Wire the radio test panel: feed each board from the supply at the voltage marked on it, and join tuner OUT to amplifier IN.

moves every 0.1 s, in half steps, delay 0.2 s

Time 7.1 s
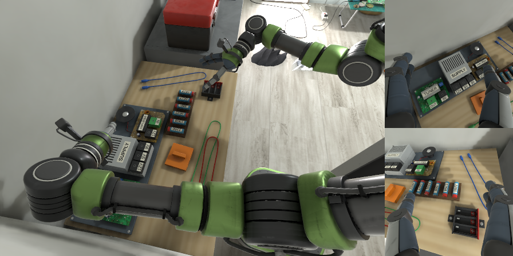C559 R510647402418557493498508600126t500425646i512574647m488574647e621606367 L432620313451572549569498572126t500575645i512426647m488426647e533585265

R502498500 L502498500
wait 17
R502500498t500501500i500499500m500499500 L506500499t500499500i500501500m500501500
R505504493499506504500t500509500i500491500m500491500 L522508497t500491500i500509500m500509500
R508510487497512509500t500512500i500488500m500488500 L543518493497500496500t500488500i500512500m500512500
R511516478496520515500t500511500i500489500m500489500 L568530492495500495500t500489500i500511500m500511500
R512518474497528519500t500510499i500490499m500490499 L585538489495502493500t500489500i500511500m500511500
R515522469497532521500t500511500i500489500m500489500 L601546488493502493500t500489500i500511500m500511500
R517524467495536521500t500511500i500489500m500489500 L609550485493500493500t500489500i500511500m500511500
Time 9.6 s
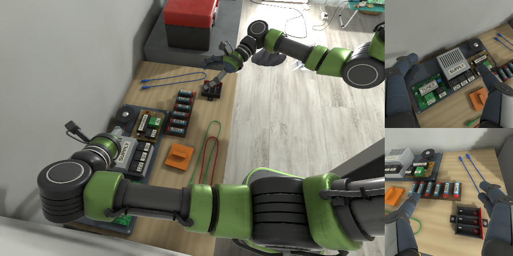C559 R511648400416554498503510599109t500436646i512562647m488562647e625606364 L437623313453574548569498572110t500564646i512437647m488437647e538589265

R517522467495536523500t500512500i500488500m500488500 L613552486491500493500t500489500i500511500m500511500
R519520467493538523500t500511497i500489496m500489496 L615552486493500491500t500489498i500511497m500511497
R519514467493538521500t500511493i500489492m500489492 L615552486493500491500t500489494i500511493m500511493
R521512466491538520500t500512487i500487486m500487486 L615550484493500491500t500488488i500512487m500512487
R523510468492540513500t500512486i500488487m500488487 L617550484491500491500t500488485i500512486m500512486
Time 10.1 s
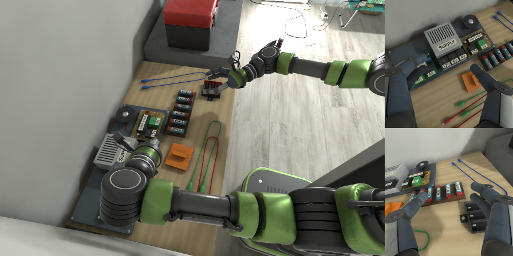C559 R514653393410540519527516595076t500453645i512546646m488546646e638605356 L461634310457579544569498572078t500548646i512453646m488453646e558600263

R526512470494542503500t500511490i500489491m500489491 L617548484491500491500t500489489i500511490m500511490
R524506472497540492500t500511495i500490496m500490496 L617550484491500493500t500489494i500511495m500511495
R522498474498538484500t500510499i500490499m500490499 L617548486493498493500t500490498i500510499m500510499
R520490475501536478500t500505500i500495500m500495500 L615550486493498493500t500494500i500504500m500504500
R518482475502534473500t500505500i500495500m500495500 L616550488493498491500t500493497i500505498m500505498
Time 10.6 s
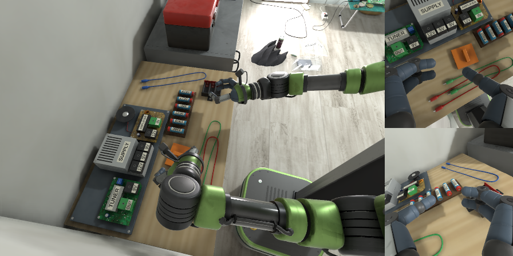C559 R518655387417535544553523582040t500470630i512528631m488528631e650602359 L486645306462584538569498572041t500530630i512472631m488472631e580606261

R516480475502534471500t500503498i500498499m500498499 L616550488493498493500t500497500i500503500m500503500
R517478479502534473500t500511494i500492497m500492497 L616550488493498493500t500494497i500505498m500505498
R515480481500532476500t500503499i500498500m500498500 L616552488493496493500t500486493i500511496m500511496
R514482486499526478500t500509496i500493498m500493498 L616556488493496493500t500498500i500501500m500501500
R511484490495520481500t500497503i500501501m500501501 L614560488493498493500t500492497i500507498m500507498
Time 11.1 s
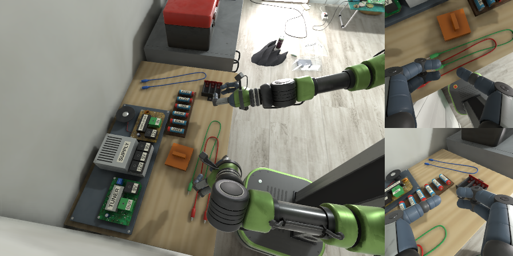C559 R522652382439548563575510565023t500480628i512520630m488520630e652602368 L511656303465588533568499574024t500521628i512480630m488480630e603605257

R509488493494512485500i500501501m500501501 L610564489493498493500t500507505i500496503m500496503
R505494495495506491500 L602570490493498493500i500497502m500497502
L596580491491500493500t500506504
R500500500500502498500 L582592495491500491500
R500498500 L569604501491502491500
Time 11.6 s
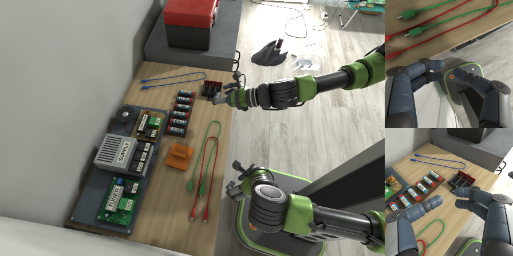C559 R525649380455557569584501554019t500481629i512517630m488517630e647603370 L535670301470591527566500575017t500517628i512483630m488483630e622601251

L552612506493502491500
L538616510493502491500
L526608512493502491500
L520594511493502491500
L512574510495502493500
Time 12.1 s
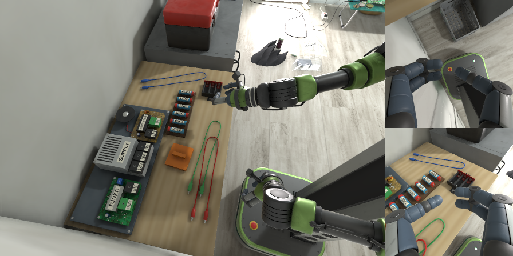C559 R525649380456557569585500553020t500480629i512518630m488518630e647603370 L550695302476595521567500575021t500519630i512481630m488481630e619601247

L507554509497502494500
L505530505
hold
L502502500
hold
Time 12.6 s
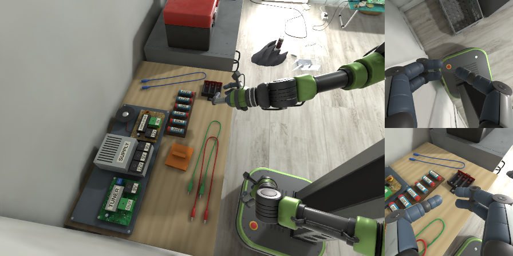C559 R525649380456557569585500553020t500480629i512518630m488518630e647603370 L553709303481596518568500574021t500519630i512481630m488481630e612603248

hold
L500500500
B500500501
B500498507
B501496518
B502493532
L502500502498500500500 B503490545
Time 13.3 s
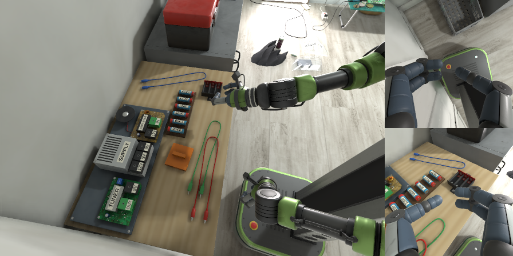C559 R524649380456557569584500554020t500480629i512518630m488518630e647603371 L553709303481596518567500574021t500519630i512481630m488481630e613603249

B503488555
L500498502 B504486563
L500498500 B504485569
B505484573
B505484574
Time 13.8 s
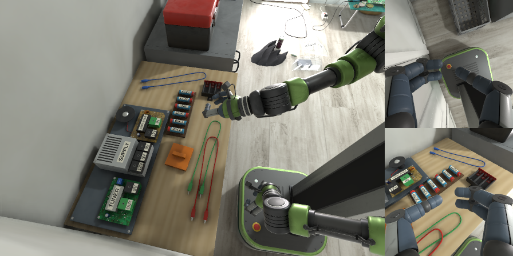C559 R513649366444557560573500568020t500480629i512518630m488518630e635603379 L554709296478597513553500585021t500519630i512481630m488481630e623603253

B505484573
B504485569
B503486562
B503488553
B503491543
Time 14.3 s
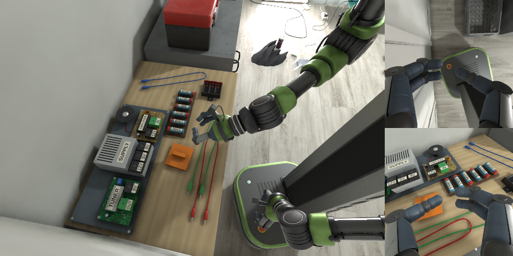C559 R500649342430557542552500586020t500480629i512518630m488518630e614603387 L559709285475597507528500596021t500519630i512481630m488481630e637603263

B502493531
B501496518
hold
hold
hold
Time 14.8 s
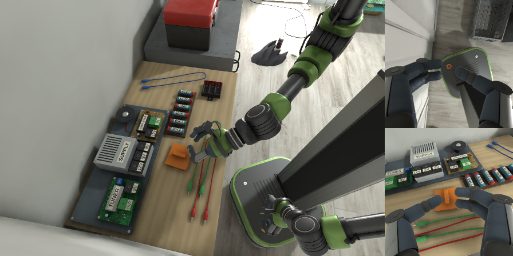C559 R496649328424557532539500592020t500480629i512518630m488518630e602603389 L563709281474597503513500599021t500519630i512481630m488481630e643603270

hold
hold
hold
hold
hold
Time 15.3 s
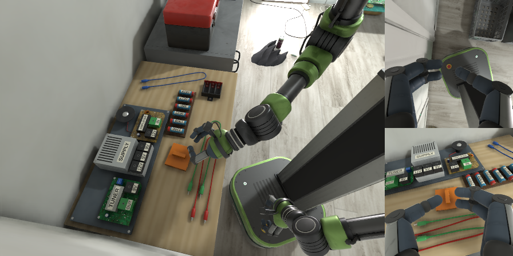C559 R497649327424557532539500592020t500480629i512518630m488518630e602603389 L563709281474597503513500599021t500519630i512481630m488481630e643603269

R502498500e500510502 L502498500e508508501
Re502518502 Le512516502
Re503528504 Le518524501
Re503532504 L500498500e518528501
R500496500e502536502 Le521532503
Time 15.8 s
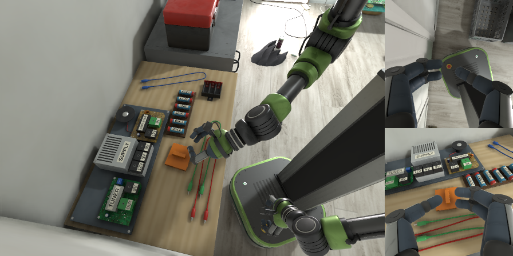C559 R497649327424557532539500592020t500480629i512518630m488518630e603606390 L563709281474597503513500599021t500519630i512481630m488481630e645605270

Re502542502 Le523534503
Re502546502 Le525538502
Re502550502 Le525542502
Re500552500 Le525544502
Re500552500 Le523544503
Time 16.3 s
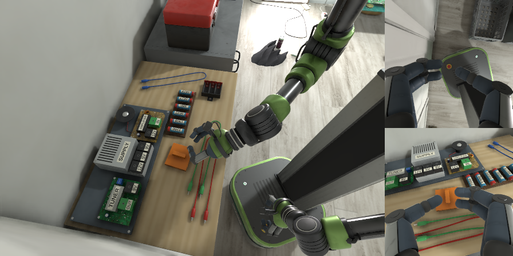C559 R496649327424557532539500592020t500480629i512518630m488518630e603613390 L563709280474597503513500599021t500519630i512481630m488481630e649611270

Re498552498 Le521544503
Re498552498 Le520544501
Re497552496 Le518544501
Re495550497 Le516542501
R500500500e495546495 Le514538502
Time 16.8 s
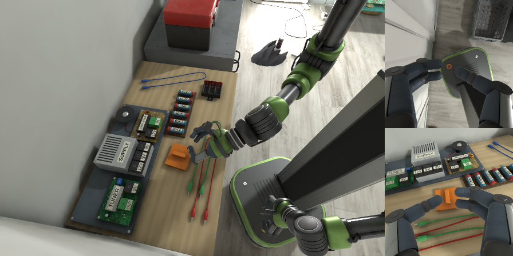C559 R496649327424557532539500592020t500480629i512518630m488518630e603624390 L563709280474597503513500599021t500519630i512481630m488481630e654621271

Re495540495 Le510534500
R502502502e495534497 Le508528501
Re497526496 Le506522501
L502502502
hold
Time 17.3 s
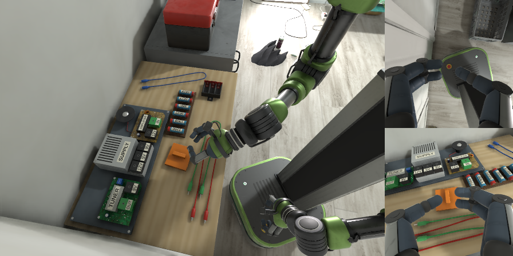C559 R496649327424557532539500592020t500480629i512518630m488518630e602634389 L563709281474597503513500599021t500519630i512481630m488481630e657629271

R500500500
L500502500
hold
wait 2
R499502494495504497500
R496506486491510491500
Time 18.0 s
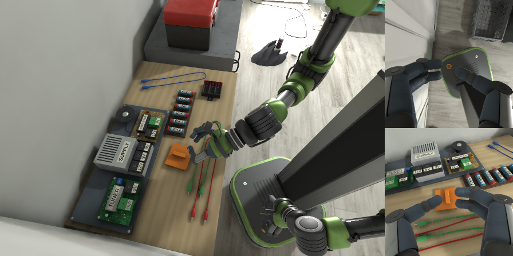C559 R496649328424557532539500592020t500480629i512518630m488518630e602636389 L563709281474597503513500599021t500519630i512481630m488481630e657631271

R494510477484516486500
R491512469479522481500
R491516465474526478500
R490516461474528476500
R490516461472530476500
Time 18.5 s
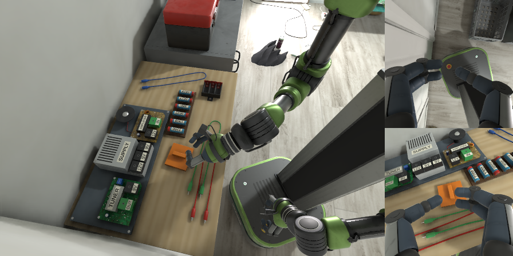C559 R495652322435569533550506586020t500480629i512518630m488518630e595637382 L563709281474597503513500599021t500519630i512481630m488481630e657631271

R490516461472530476500
R490516461472530476500
R490516461474530476500
R492516459474530476500
R492516459474530474500
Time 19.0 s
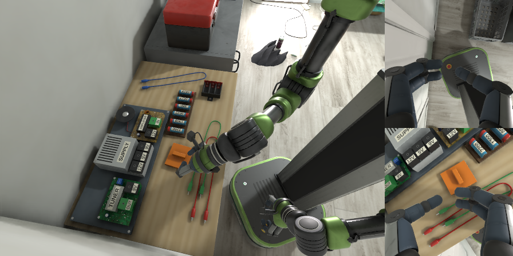C559 R493656314457585529570511571020t500480629i512518630m488518630e585638370 L563709281474597503513500599021t500519630i512481630m488481630e657631271

R494516458472530476500
R495514456472532476500
R499516454474532478500
R503516451474532478500
R508518446477534479500
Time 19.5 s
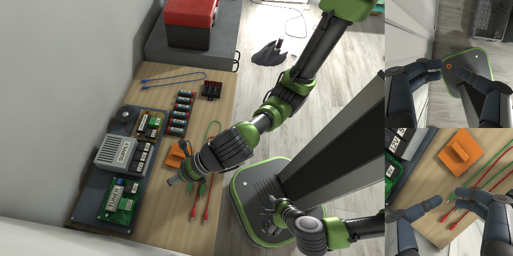C559 R492660305477595520585509552020t500480629i512518630m488518630e577637362 L563709281474597503513500599021t500519630i512481630m488481630e657631271

R511518444477536479500
R517520439477538481500
R521522438477538481500
R525524437477538483500
R525524437477538483500
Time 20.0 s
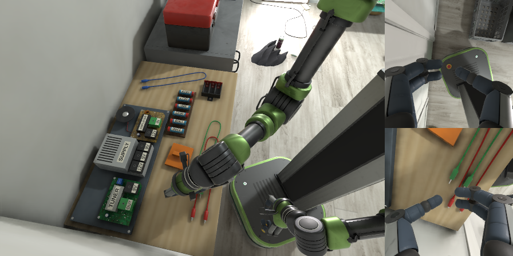C559 R495664292496600505597502526020t500480629i512518630m488518630e570635354 L563709281474597503513500599021t500519630i512481630m488481630e657631271

R528528443477538485500
R527528449478538489500
R522530462479536493500
R516530475481532497500
R510526488484526500500
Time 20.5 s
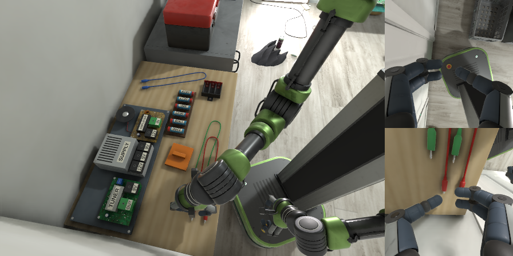C559 R500670279506599488600493498020t500480629i512518630m488518630e568634350 L563709280474597503513500599021t500519630i512481630m488481630e657631271

R506520497488518502500
hold
R502504502
hold
hold
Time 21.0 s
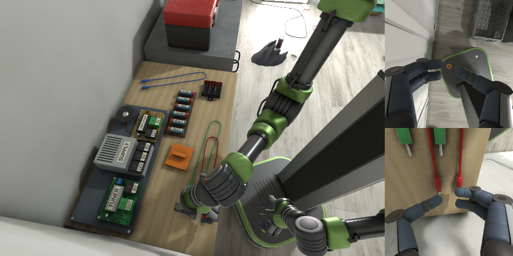C559 R502675276504598478598492483020t500480629i512518630m488518630e570634351 L563709281474597503513500599021t500519630i512481630m488481630e657631271

hold
hold
R502498502
R502498502500502500500
hold
R502498502
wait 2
R501500504
R499502506
R495504509
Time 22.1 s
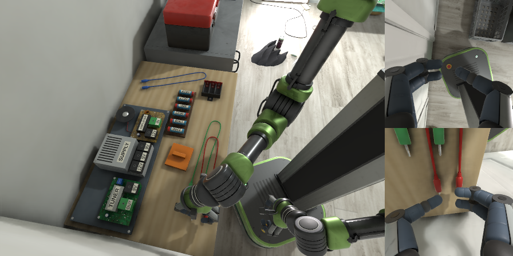C559 R502675276504598478598492482020t500480629i512518630m488518630e570634351 L563709281474597503513500599021t500519630i512481630m488481630e657631271

R494504511
R492504511
R492504511
R494504511500502502500
R494504511
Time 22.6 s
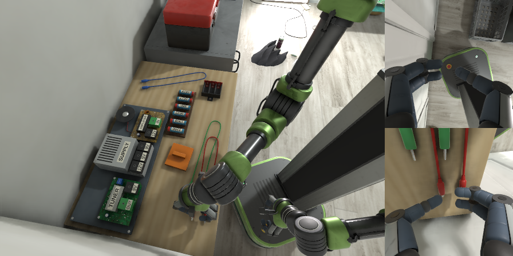C559 R500676278504598478598492482020t500480629i512518630m488518630e570635352 L563709281474597503513500599021t500519630i512481630m488481630e657631271

R494504511
R493504509
R493506509
R493506509500502500500
R495508509
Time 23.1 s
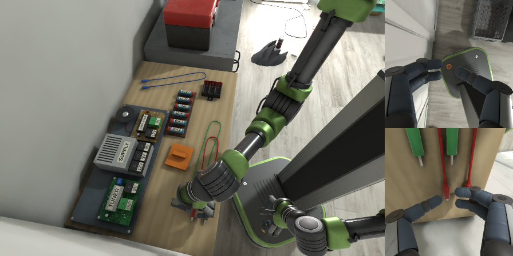C559 R499677280503598478598493481020t500480629i512518630m488518630e570635353 L563709281474597503513500599021t500519630i512481630m488481630e657631271

R499510506
R501512506
R503512504
hold
R502506502
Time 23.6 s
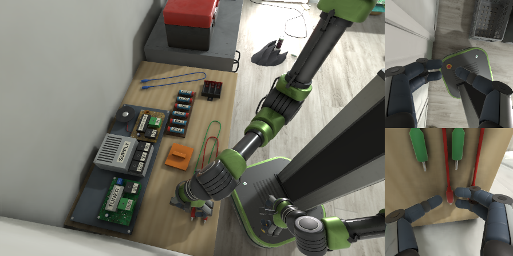C559 R498680281503598478598493481020t500480629i512518630m488518630e570635354 L563709281474597503513500599021t500519630i512481630m488481630e657631271

hold
R502504502
R502504502
R502504502
R500504502
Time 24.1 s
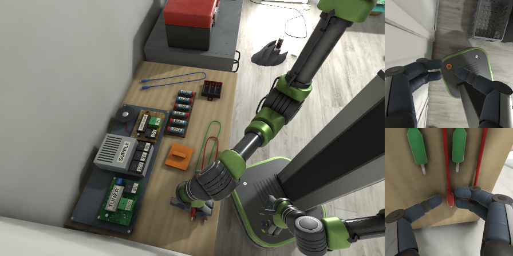C559 R498681281503598478598493481020t500480629i512518630m488518630e571635354 L563709281474597503513500599021t500519630i512481630m488481630e657631271

R502504502
R502498502
Rt500499501
hold
Rt500500501
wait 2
R502502500t500503500i500497500m500497500
R504506497498500498500t500505500i500495500m500495500
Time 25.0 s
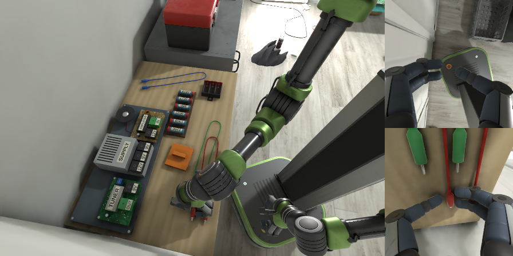C559 R498681281503598478598493481020t500481630i512518630m488518630e571635354 L563709281474597503513500599021t500519630i512481630m488481630e657631271

Rt500505500
Rt500505500i500495500m500495500
R504504501t500504500i500495500m500495500
Rt500504501i500495500
Rt500499501i500498500m500501500
Rt500507496i500495497m500494497
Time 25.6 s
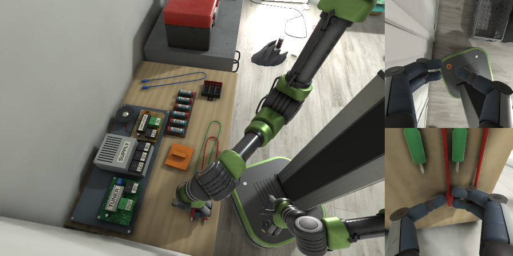C559 R498682281503597477598492481007t500488629i512511630m488512631e571635354 L563709281474597503513500599021t500519630i512481630m488481630e657631271

Rt500513490i500490493m500489493
Rt500511493i500492495m500491495
Ri500492496m500490495
Rt500508496m500491495
Rt500505498i500494498m500493497
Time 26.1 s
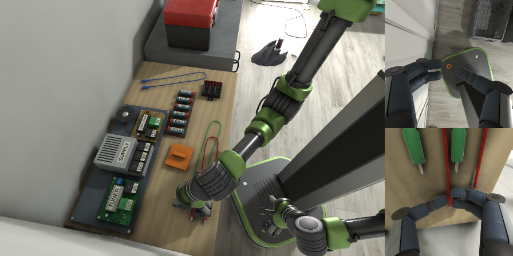C559 R498682281504597478598492481004t500490626i512510630m488512630e571635354 L563709281474597503513500599021t500519630i512481630m488481630e657631271

Rt500503500i500496499m500495498
hold
Rt500501500i500498499m500497499
R502496502
R502488502
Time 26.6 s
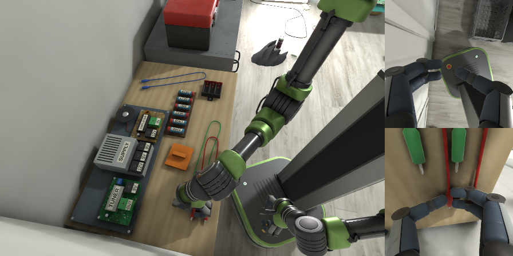C559 R498682281504597478598492481005t500489628i512510630m488511631e571635354 L563709281474597503513500599021t500519630i512481630m488481630e657631271

R502476502
R502462502502498502500t500503499
R500448502509494503500i500497499m500496498
R499438504519490505500t500504498i500497498
R493426509528484508500i500496498
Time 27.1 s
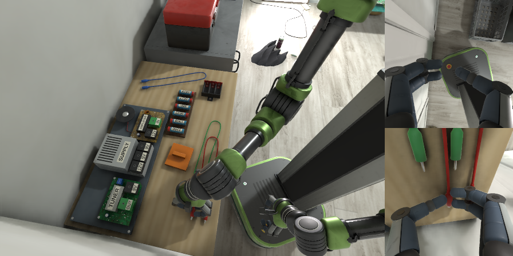C559 R498679281504597478598492481005t500488628i512511630m488511631e570635354 L563709281474597503513500599021t500519630i512481630m488481630e657631271

R490418516534482509500t500505497m500495497
R487412522536480511500
R488412528538482512500t500506497i500495497m500494497
R487414530539482514500
R487418530539482514500
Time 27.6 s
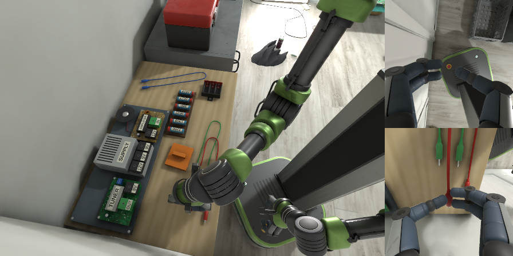C559 R496663284499600498600500491005t500489628i512511631m488511631e567633347 L563709280474597503513500599021t500519630i512481630m488481630e657631271

R485424531538480512500t500507496i500493496m500493496
R482432529538480512500
R478442528538480512500t500508496m500492496
R471450525538480512500i500492496m500492495
R465460522538480512500
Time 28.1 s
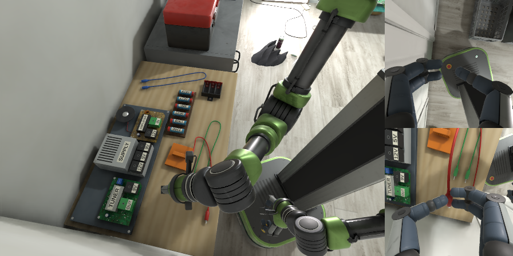C559 R492646291488596525599511508004t500490627i512511631m488511631e564630341 L563709281474597503513500599021t500519630i512481630m488481630e657631271

R458472519538480512500t500508495i500491495m500490494
R452486514538482512500
R445498509539482514500t500509494i500490494
R438510508539482514500
R434520504539480514500t500510494m500489494
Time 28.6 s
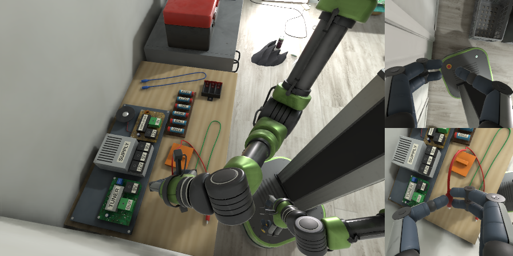C559 R482637296472582551595515528003t500491627i512510631m488511631e561627336 L563709280474597503513500599021t500519630i512481630m488481630e657631271

R430526503538480512500i500489493m500488493
R427532501538480512500t500511493
R427536501536478513500i500488493
R427538501536478513500m500487492
R427540501536478513500t500512492i500488492
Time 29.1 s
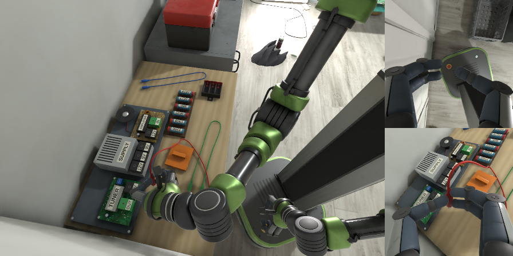C559 R468641296459563566589513543003t500491627i512510631m488511631e558626335 L563709280474597503513500599021t500519630i512481630m488481630e657631271

R430542503536478511500i500487492m500486492
R436544504536476511500
R442544505536476509500t500513491i500487491m500486491
R457544507533478507500
R467540507529482504500t500514490i500486491m500485491
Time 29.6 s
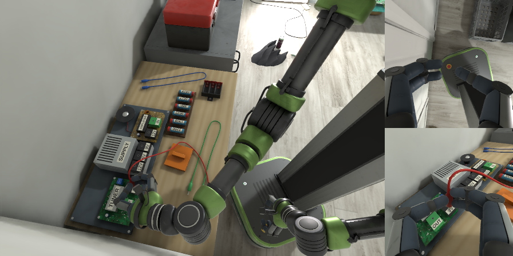C559 R452650296443539572580506560003t500491627i512510631m488511631e554623332 L563709280474597503513500599021t500519630i512481630m488481630e657631271

R479534509523486503500m500484490
R489526506516490501500t500513492i500487492m500486492
R495514505
R498506502504496501500
Rm500486491
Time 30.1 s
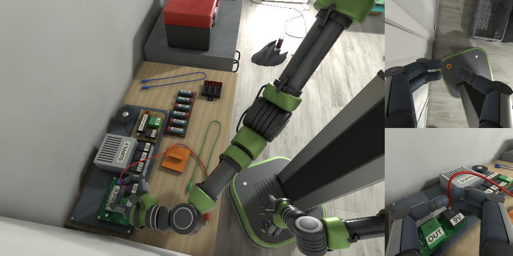C559 R444658298433521571572494570003t500491627i512510631m488511631e550621332 L563709280474597503513500599021t500519630i512481630m488481630e657631271

hold
hold
hold
R503504504502502502500
R505508503505502503500
R505510503507502505500
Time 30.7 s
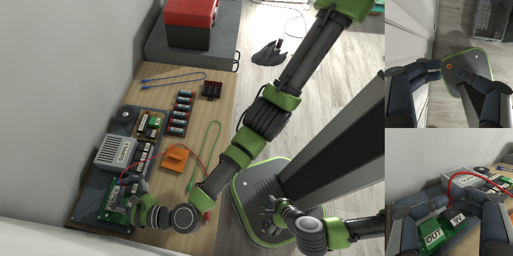C559 R444659298431519570570493571002t500491627i512510631m488511631e550621332 L563709281474597503513500599021t500519630i512481630m488481630e657631271

R505512503507502507500
R505512505507502507500
R505514505507502507500
R505512503507502507500
R503512504
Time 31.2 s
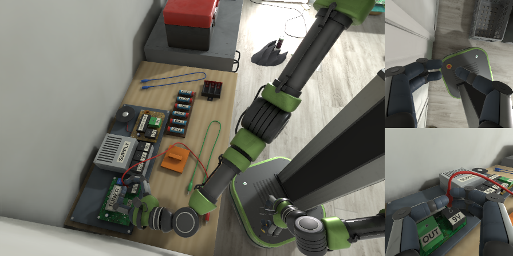C559 R445662298432513572572493569002t500491627i512510631m488511631e548618329 L563709280474597503513500599021t500519630i512481630m488481630e657631271

R501510506
R499508508
R497508509
R497506507
R499504504
